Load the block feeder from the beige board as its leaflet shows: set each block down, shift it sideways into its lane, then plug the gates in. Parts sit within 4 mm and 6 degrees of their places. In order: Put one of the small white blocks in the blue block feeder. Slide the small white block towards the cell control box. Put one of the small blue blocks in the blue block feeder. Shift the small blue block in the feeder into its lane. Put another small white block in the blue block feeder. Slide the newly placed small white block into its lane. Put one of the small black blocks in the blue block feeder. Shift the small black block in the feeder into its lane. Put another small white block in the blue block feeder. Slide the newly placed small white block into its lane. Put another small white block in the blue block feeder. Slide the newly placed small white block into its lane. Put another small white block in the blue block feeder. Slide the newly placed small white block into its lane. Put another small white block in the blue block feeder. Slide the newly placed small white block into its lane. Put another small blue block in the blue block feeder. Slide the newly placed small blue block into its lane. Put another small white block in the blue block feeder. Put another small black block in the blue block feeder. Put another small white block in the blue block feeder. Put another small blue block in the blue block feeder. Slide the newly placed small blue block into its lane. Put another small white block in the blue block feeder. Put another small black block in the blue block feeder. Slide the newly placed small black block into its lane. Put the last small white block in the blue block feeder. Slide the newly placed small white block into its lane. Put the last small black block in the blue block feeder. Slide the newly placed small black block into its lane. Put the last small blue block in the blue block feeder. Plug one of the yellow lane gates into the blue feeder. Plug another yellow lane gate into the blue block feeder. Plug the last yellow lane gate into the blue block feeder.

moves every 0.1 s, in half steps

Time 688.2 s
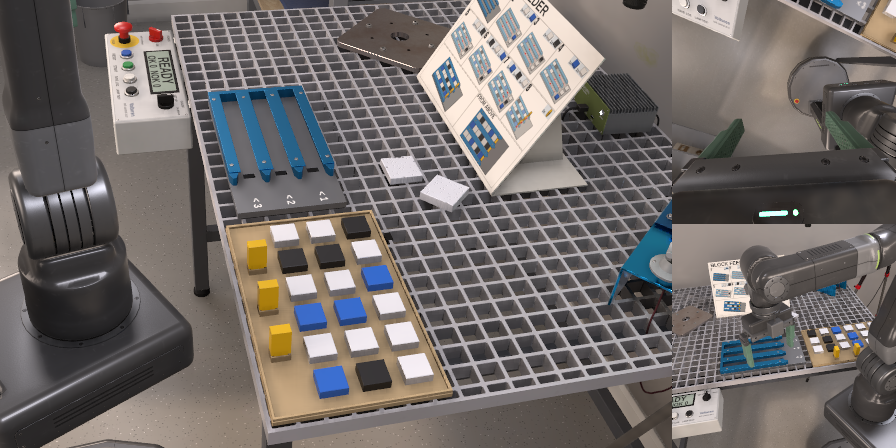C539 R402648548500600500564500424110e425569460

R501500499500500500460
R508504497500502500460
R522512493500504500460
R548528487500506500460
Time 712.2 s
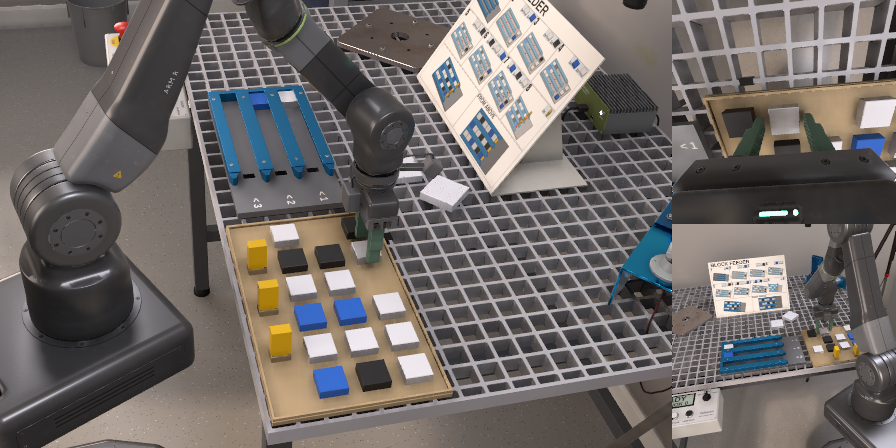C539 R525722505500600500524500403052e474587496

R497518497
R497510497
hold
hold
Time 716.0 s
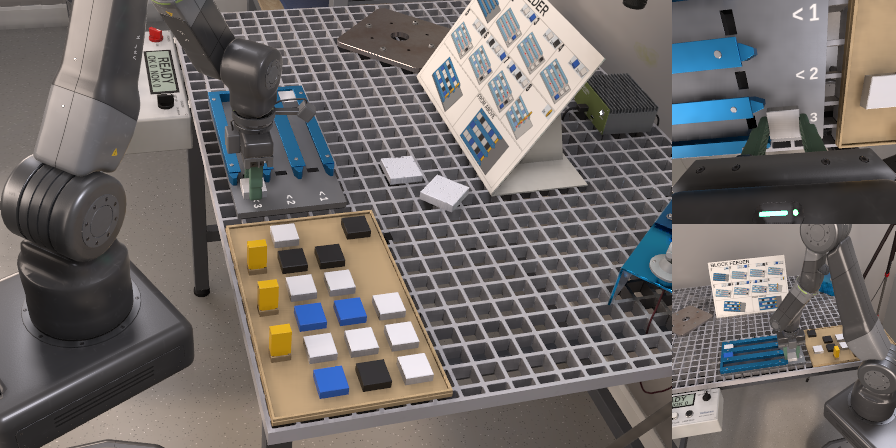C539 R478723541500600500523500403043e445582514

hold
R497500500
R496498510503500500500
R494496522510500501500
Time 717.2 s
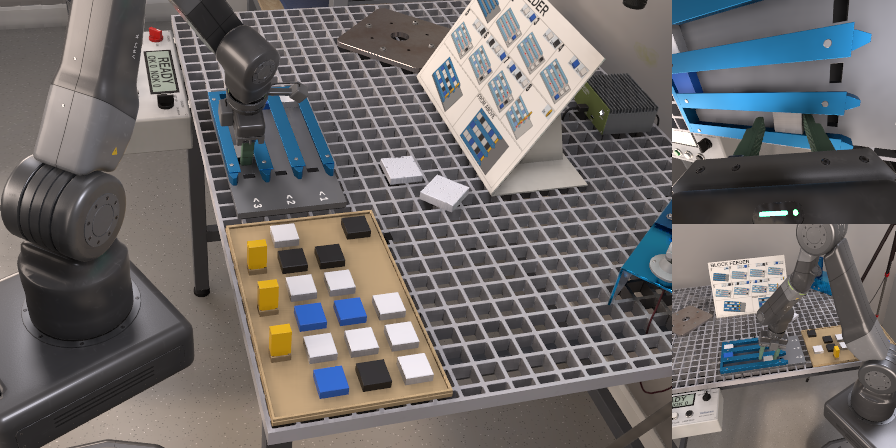C539 R471720570493595531522532408052e443584517

R475500596503500500500
R473500597
R475498596
R476498595
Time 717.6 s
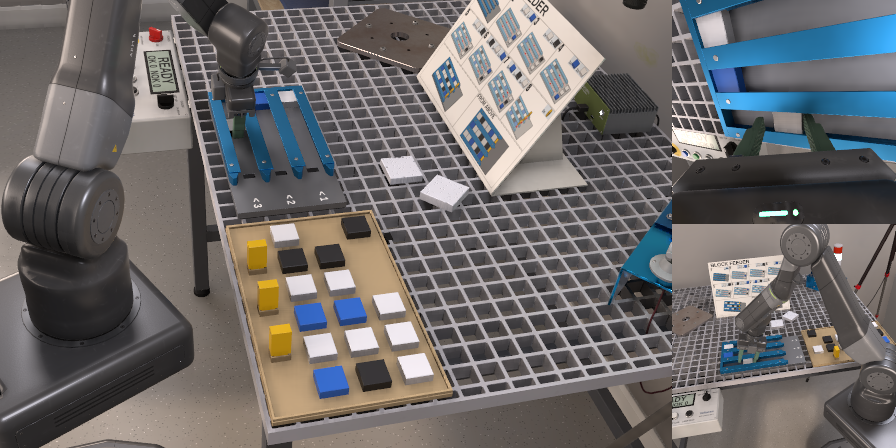C539 R466720591493595532522533408052e440589527

R478498589
R481498577
R487498553
R491498530
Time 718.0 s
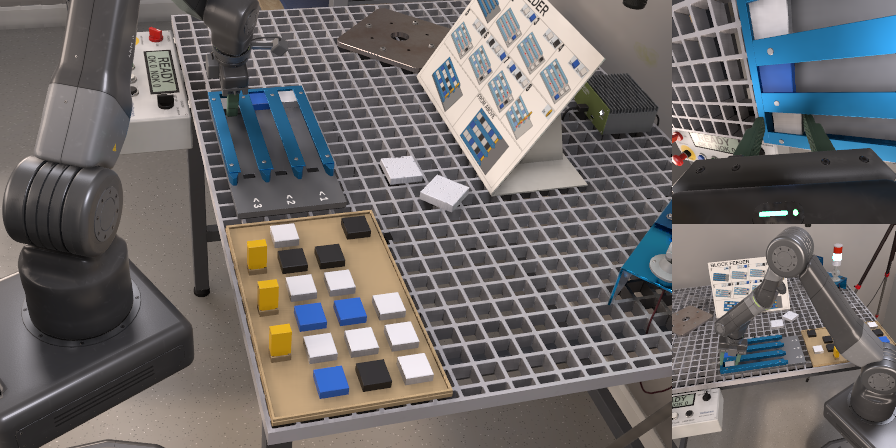C539 R462720608493595532522533408052e437594535

hold
hold
R500486494497500500500
R504474484494500500500
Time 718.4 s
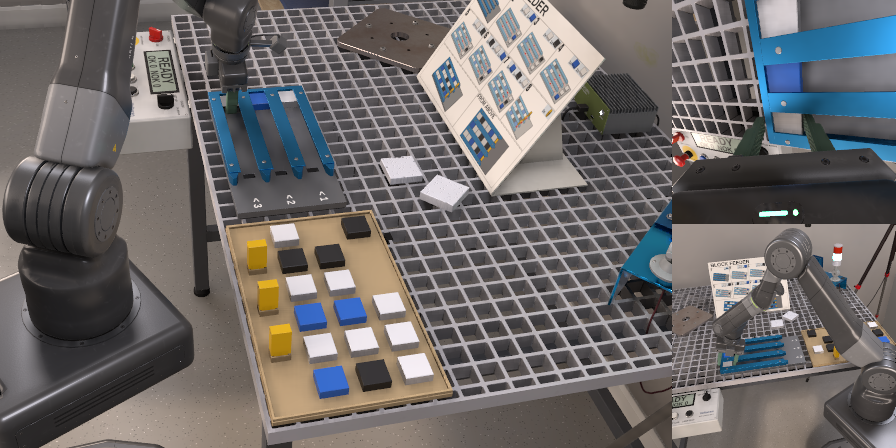C539 R461720609493595532522532408052e437595536

R517470464491500498500
R531474442490500496500
R548484424489500498500
R558494412490500499500
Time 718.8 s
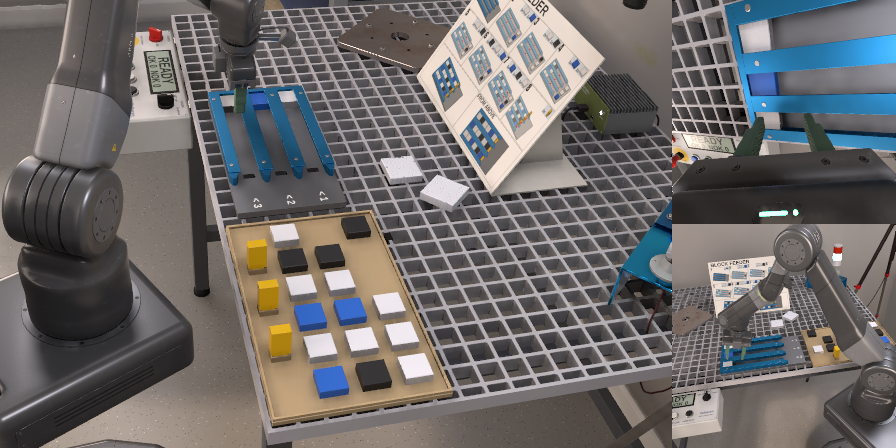C539 R466715601495597525523526406052e439590529

R562500408491500498500
R561502407491500498500
R560502408491500498500
R561504409491500498500
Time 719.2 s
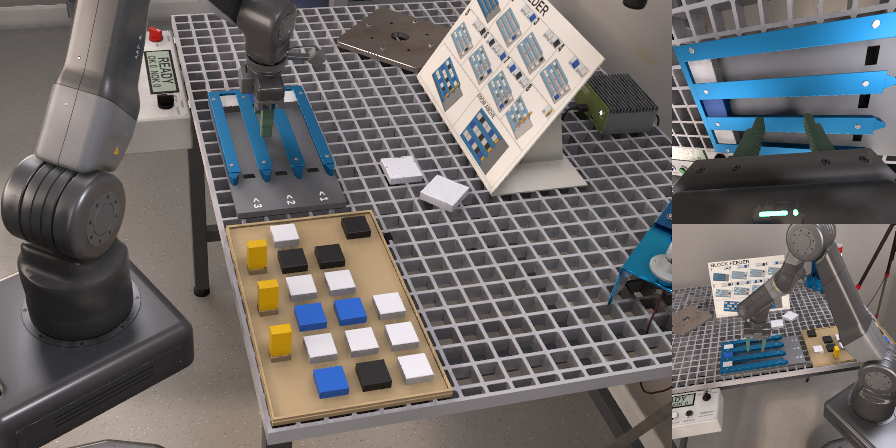C539 R481715579496598518523519404052e445586522

R562504408491500498500
R561502407491500498500
R560502408491500498500
R561502409491500498500
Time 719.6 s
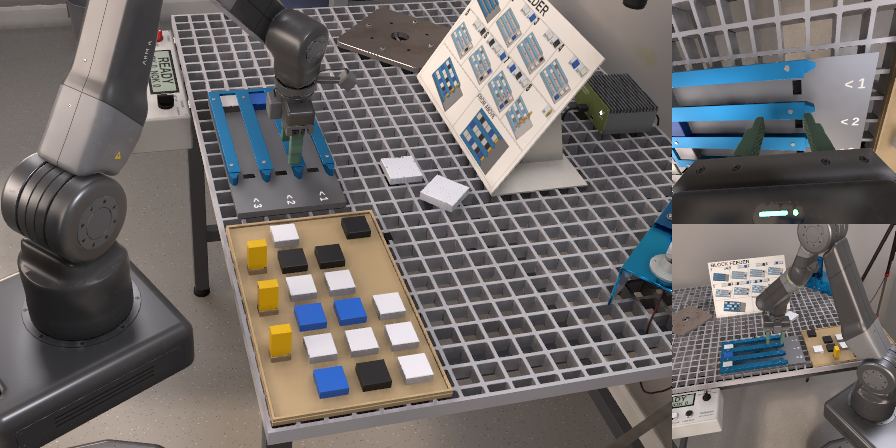C539 R494716559497599512523513404052e452585515

R562502408490500496500
R562502408490500496500
R561502409491500498500
R560504408491500498500
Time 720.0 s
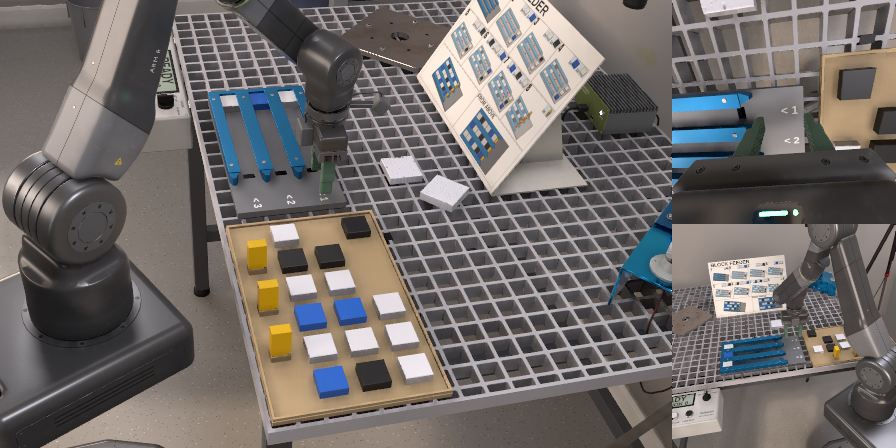C539 R508717539498600506524506403052e460584508

R558504412491500498500
R554502420493500496500
R541500437494500497500
R526500459496500499500
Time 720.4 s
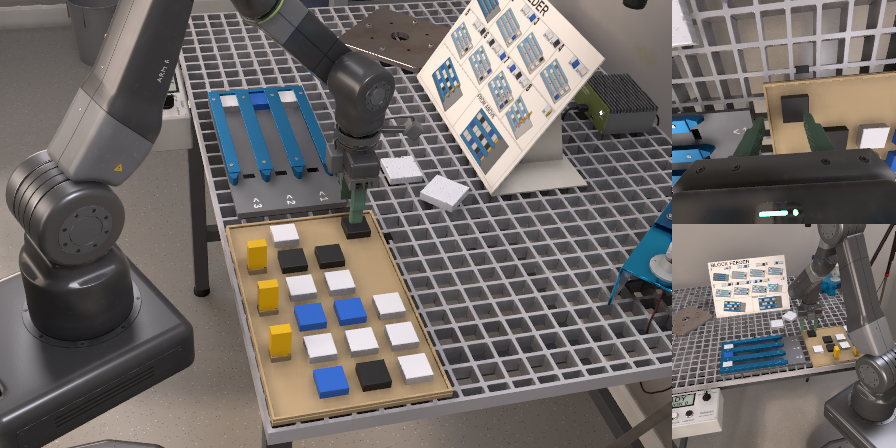C539 R519717523499600501524501403052e467585502

R512500481
hold
R499498499499500499500
hold
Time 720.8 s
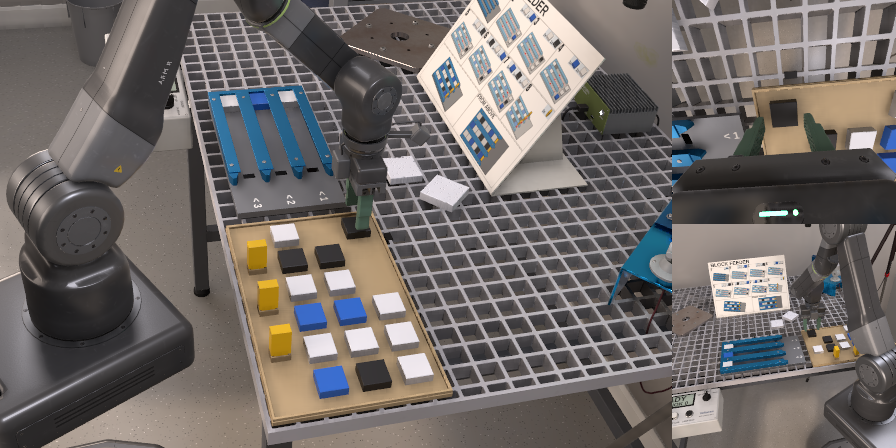C539 R521718520500600500524500403052e468586501

hold
R497512500
R497524500
R499530499
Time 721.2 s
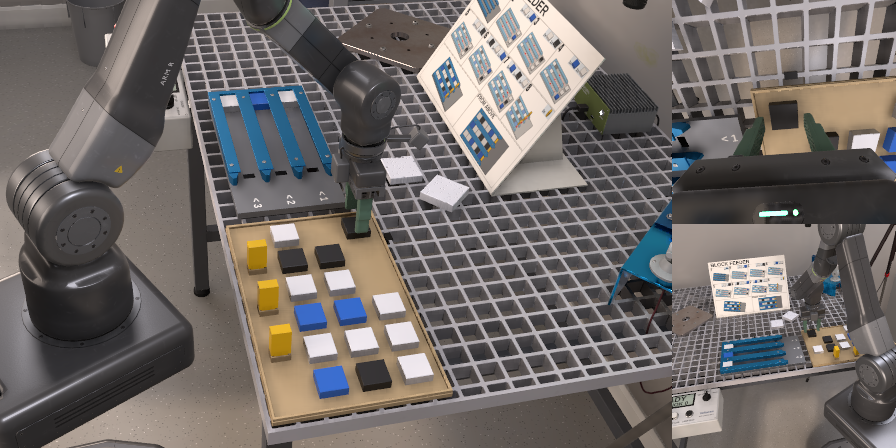C539 R521720520500600500524500403052e469587503

R499526499
R499520499
R499510499
hold
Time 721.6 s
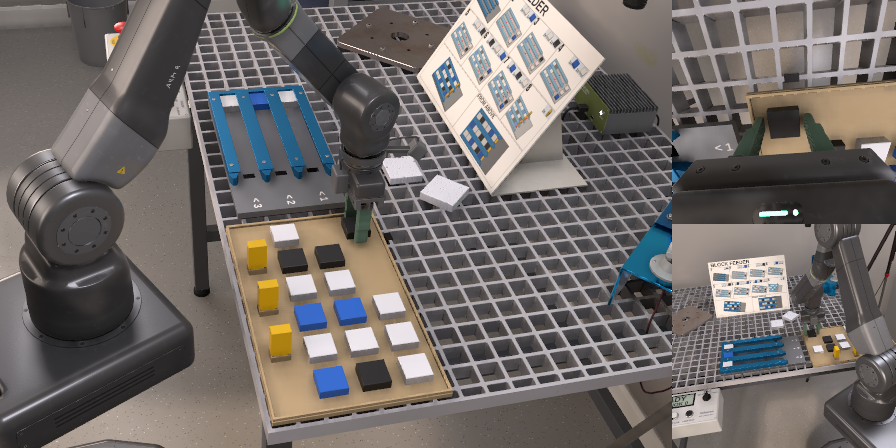C539 R521725520500600500524500403052e472589505

hold
R497498500500500500460
R497498500500500500460
R499500499500500500460
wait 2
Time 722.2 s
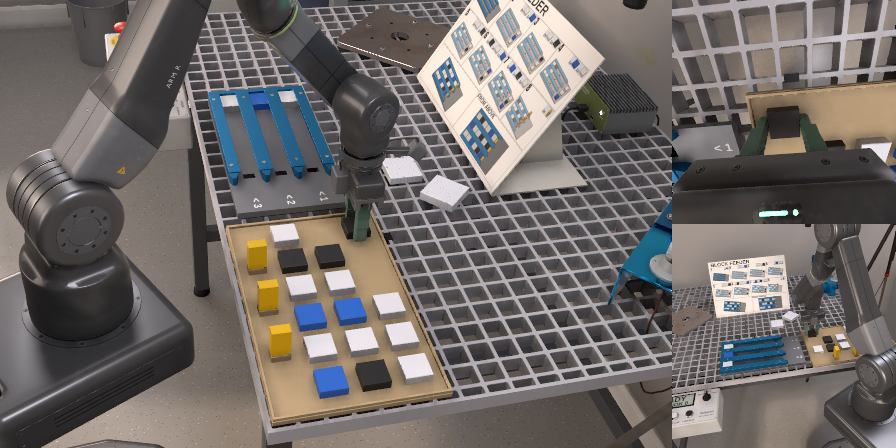C539 R521725520500600500524500403042e472589505

R500498500501500499490
R499496499501500499490
R497484500500500500490
R496470502
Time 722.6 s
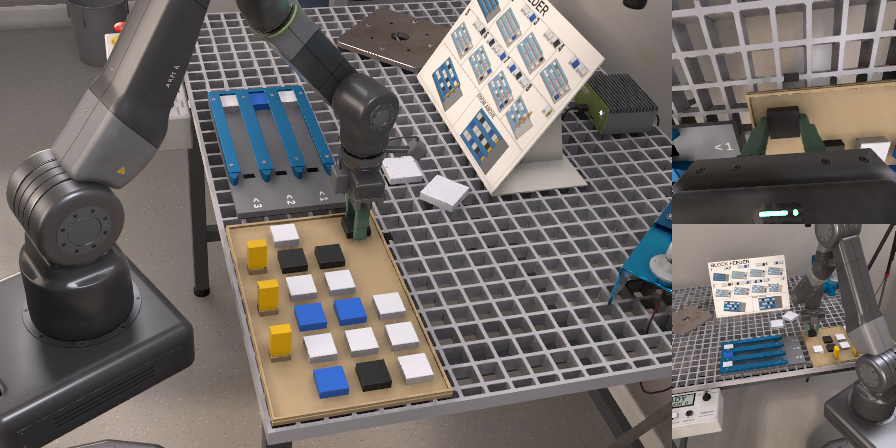C539 R521724520500600500524500403039e471588504

R487466518
R473470538
R456482563
R446494580
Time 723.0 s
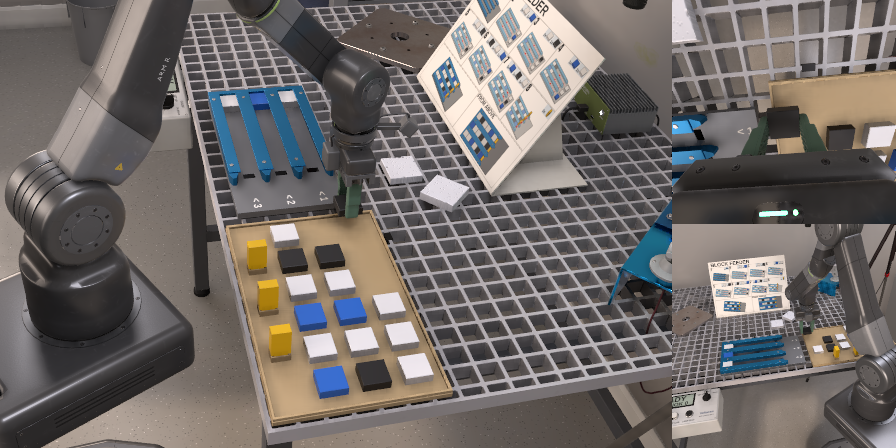C539 R517718526500600500524500403039e464585505

R444504587
R454510583
R469512564
R483510542
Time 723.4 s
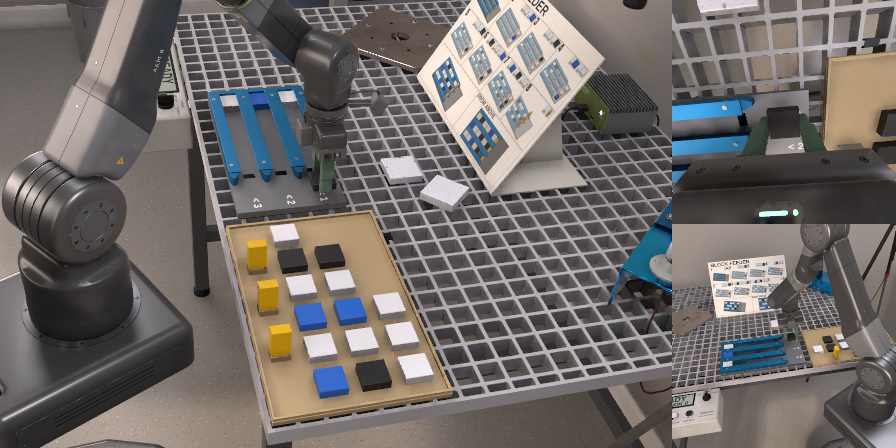C539 R507719544500600499524499403039e459587514

R494506519
hold
hold
hold
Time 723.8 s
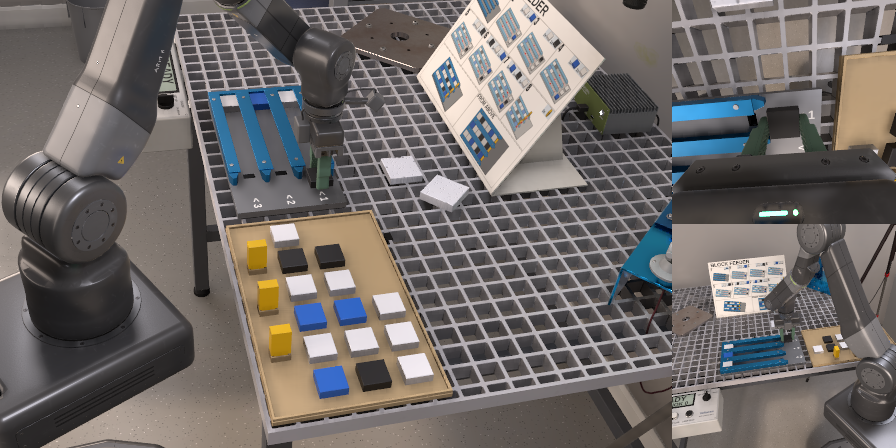C539 R506721548500600500524500403039e459588516

R499498499
hold
R499502499
R499510499
R499512499
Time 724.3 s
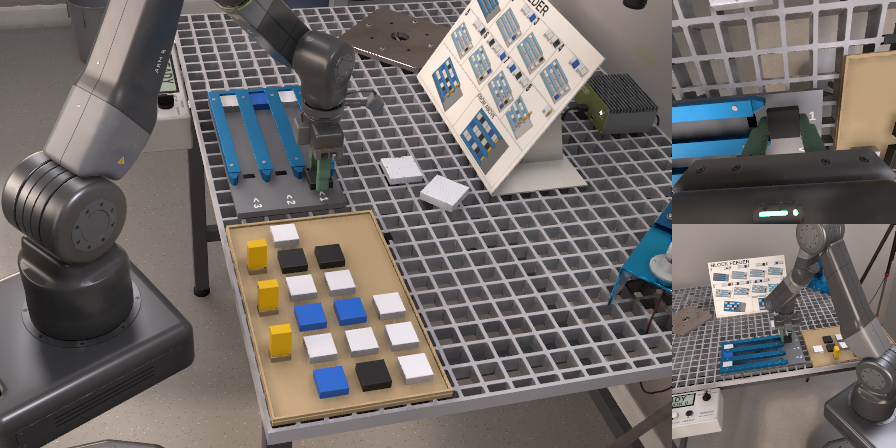C539 R506722548500600500524500403039e460589517

R499508499
R499504499500500500513
hold
hold
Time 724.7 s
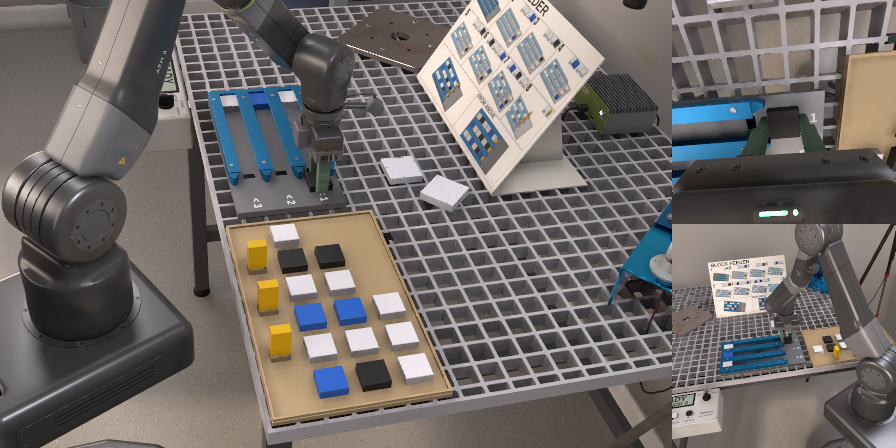C539 R506723548500600500524500403040e460590518

hold
hold
hold
R497498506503500500500
R492496520507500501500
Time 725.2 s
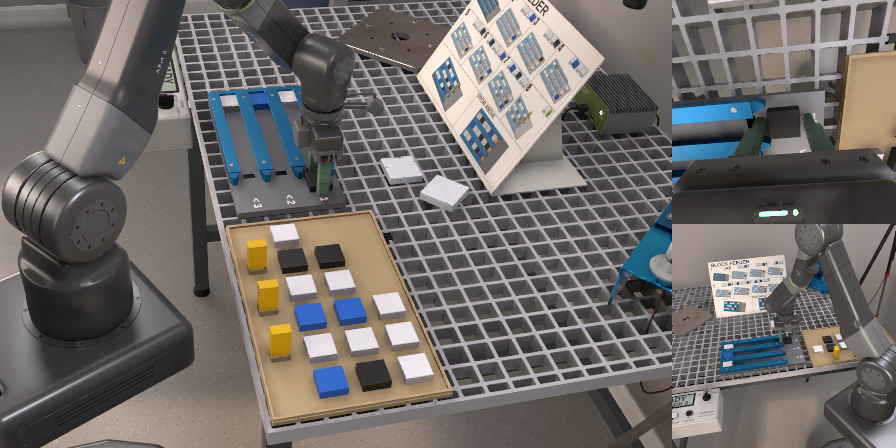C539 R505723549500600500524500403052e460590518

R486494544513500504500
R482492573522500506500
R478490586527500506500
R478488583527500506500
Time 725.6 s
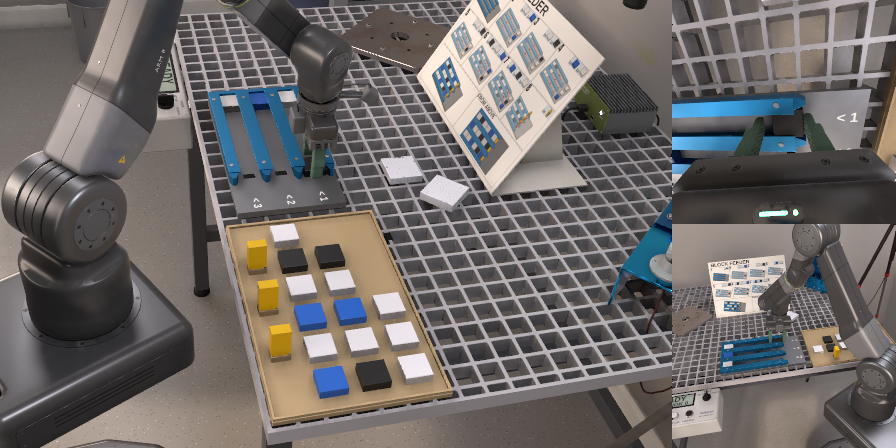C539 R503722561497599512523512404052e459590520

R478490583520500505500
R477494590513500504500
R473498597
R472498602
